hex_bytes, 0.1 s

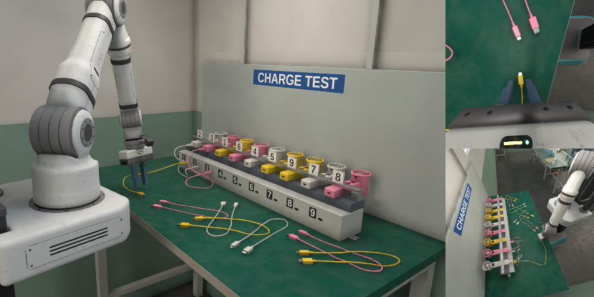R -275 426 1239, 14 99 -10, -62 1 -79, 26. Base. Camera 472, 1 23 97, 100 -2 0

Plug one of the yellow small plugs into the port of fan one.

7FA801821800800800C2C800800800
